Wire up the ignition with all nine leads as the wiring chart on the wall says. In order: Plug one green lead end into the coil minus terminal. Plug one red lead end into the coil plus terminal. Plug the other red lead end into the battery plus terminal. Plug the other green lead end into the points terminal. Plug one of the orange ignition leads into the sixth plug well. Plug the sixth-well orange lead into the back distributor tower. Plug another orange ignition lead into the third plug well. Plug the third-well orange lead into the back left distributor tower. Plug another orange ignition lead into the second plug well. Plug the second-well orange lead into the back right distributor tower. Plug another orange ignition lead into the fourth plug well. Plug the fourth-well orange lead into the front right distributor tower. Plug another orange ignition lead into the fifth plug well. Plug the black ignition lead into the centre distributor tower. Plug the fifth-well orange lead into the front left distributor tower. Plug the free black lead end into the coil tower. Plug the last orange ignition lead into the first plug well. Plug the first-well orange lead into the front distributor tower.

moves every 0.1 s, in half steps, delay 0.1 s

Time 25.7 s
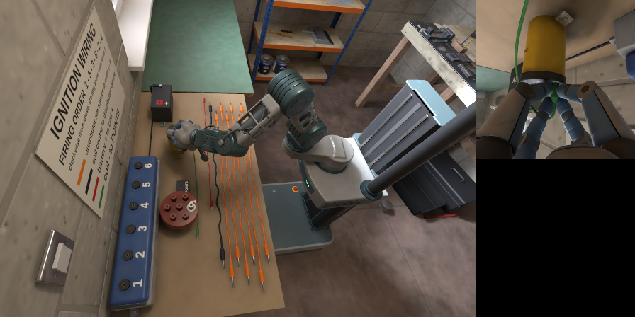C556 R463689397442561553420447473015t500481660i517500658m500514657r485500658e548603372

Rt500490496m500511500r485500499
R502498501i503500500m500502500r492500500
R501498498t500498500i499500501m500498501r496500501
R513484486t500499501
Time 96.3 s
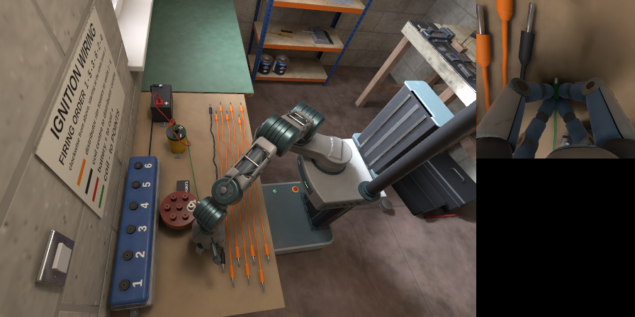C556 R503719305500600500410500543011t500483657i518500657m500513657r488500656e547624357

R520450514492464516500m500493497
R530446521491454522500
R534442532492450525500i494500497
R535440543495448524500
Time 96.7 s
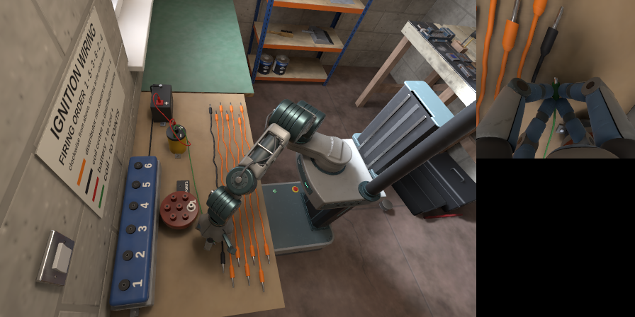C556 R508709308488599493402490518011t500483657i518500657m500513657r488500656e557613367

R530442552499448526500
R527448560500448529500
R521456568501450529500
R513464575501452529500
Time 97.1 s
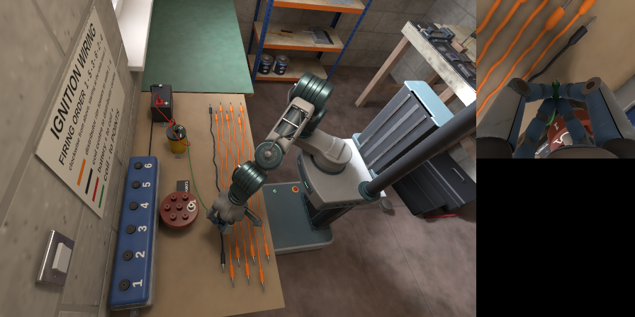C556 R513697319473595483406470482011t500483657i518500657m500513657r488500656e571602384

R505474582503452530500
R496482587507452532500
R486492589509454533500
R476504591510454534500
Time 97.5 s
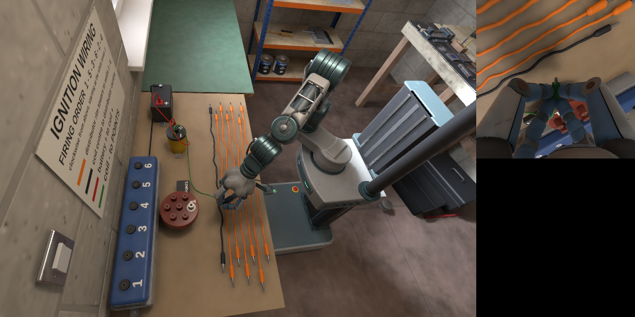C556 R513692336459588474427452452011t500483657i518500657m500513657r488500656e581597401

R467514593511456537500
R455524589513458537500
R443534581515458538500
R432546567515460538500e460530514
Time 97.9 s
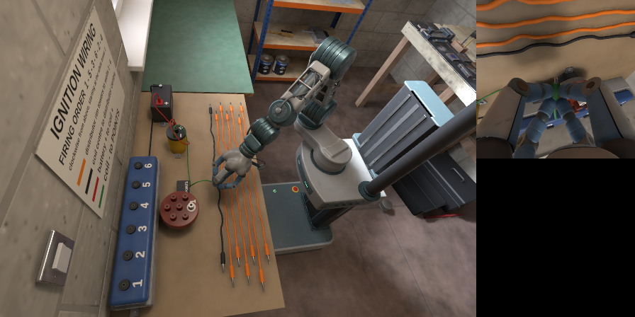C556 R505695354447578466460442429011t500483657i518500657m500513657r488500656e581597410

R423552549517464539500
R424550528514470536500
R435542502511478528500
R457528493507486517500
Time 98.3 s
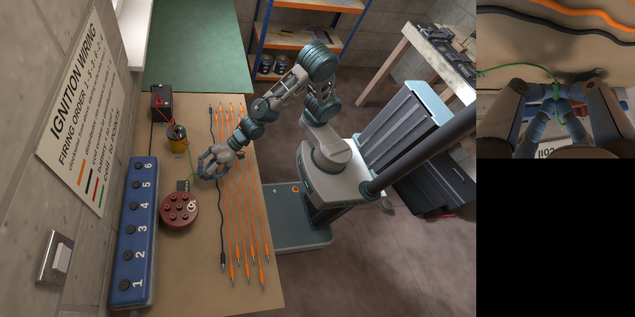C556 R490705363437567460493444417011t500483657i518500657m500513657r488500656e569606410

R482512491
hold
hold
hold
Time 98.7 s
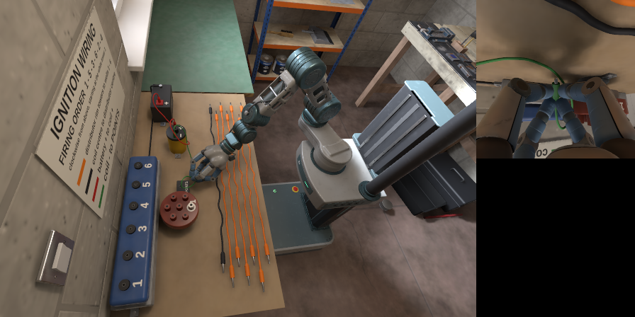C556 R486707362435564459500446416011t500483657i518500657m500513657r488500656e566607409

hold
R492498494e487498494
R483496490e483496490
R481498489
R486502491
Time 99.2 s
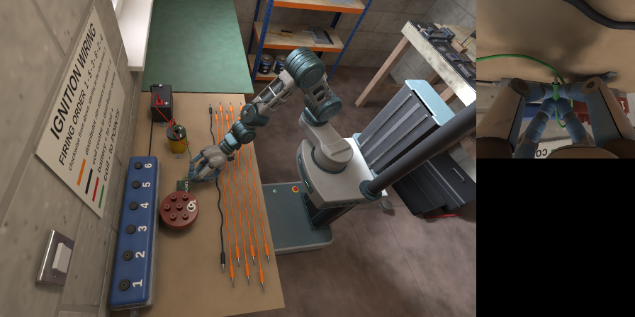C556 R484707361436564459500446416011t500483657i518500657m500513657r488500656e564607407

hold
hold
hold
Rm500503500r497500500
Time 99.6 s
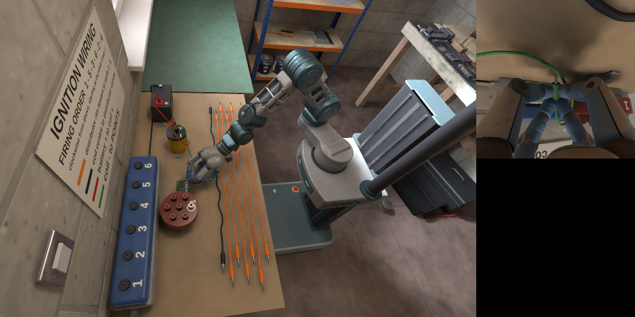C556 R483707360436565459499446416011t500483657i518500656m500513657r488500656e563607407

hold
Rm500503500r497500500
Rm500503500r497500500
Rm500503500r497500500
